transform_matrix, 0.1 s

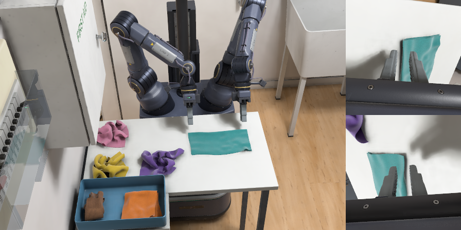R 356 5 929, 55 0 -84, -84 1 -55, 20. L 358 228 929, 55 -1 -83, 84 0 55, 20. Base. Camera 1709 -53 2169, -75 -1 -66, 3 100 -5
right matrix: -0.005 -0.835 0.550 0.356 -1.000 0.006 0.000 0.005 -0.003 -0.550 -0.835 0.929; gripper: 0.020
left matrix: 0.003 0.835 0.550 0.358 1.000 0.000 -0.005 0.228 -0.005 0.550 -0.835 0.929; gripper: 0.020
base: 0.000 0.000 0.000

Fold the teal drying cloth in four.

right matrix: -0.022 -0.842 0.539 0.358 -1.000 0.025 -0.002 0.006 -0.011 -0.539 -0.842 0.931
left matrix: 0.002 0.842 0.539 0.358 1.000 0.003 -0.009 0.231 -0.009 0.539 -0.842 0.931
